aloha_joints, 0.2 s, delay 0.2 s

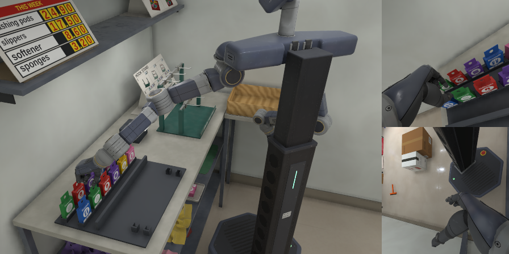R joints -18 -16 -14 90 -15 -109 -73, 146 -228 -22, -10 -90 -43, -49 42 -76, 96, tips 15 -12 123, 21 106 124, 4 106 125, -13 107 122, -28 104 102. L joints 81 68 82 49 -24 -72 -83, 30 807 150, 6 9 -99, -55 -83 -11, 6, tips 15 -31 124, 15 -62 126, 6 -44 74, -10 -41 66, -22 -39 60. Torso joints 671. Base. Camera -965 815 944, 79 -33 -51, -38 -92 1
[1.408, 1.193, 1.423, 0.851, -0.426, -1.265, -1.451, 0.07, 0.015, -0.031, 0.124, 0.015, -0.062, 0.126, 0.006, -0.044, 0.074, -0.010, -0.041, 0.066, -0.022, -0.039, 0.060, -0.315, -0.276, -0.237, 1.567, -0.269, -1.907, -1.280, 1.00, 0.015, -0.012, 0.123, 0.021, 0.106, 0.124, 0.004, 0.106, 0.125, -0.013, 0.107, 0.122, -0.028, 0.104, 0.102, 0.671, 0.000, 0.000, 0.000]

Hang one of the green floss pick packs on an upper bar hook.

[1.402, 1.192, 1.423, 0.858, -0.425, -1.267, -1.451, 0.07, 0.014, -0.031, 0.124, 0.015, -0.062, 0.125, 0.006, -0.043, 0.075, -0.010, -0.041, 0.067, -0.021, -0.039, 0.060, -0.315, -0.275, -0.237, 1.567, -0.269, -1.907, -1.280, 1.00, 0.015, -0.012, 0.123, 0.021, 0.106, 0.124, 0.004, 0.106, 0.125, -0.013, 0.107, 0.122, -0.028, 0.104, 0.102, 0.671, 0.000, 0.000, 0.000]
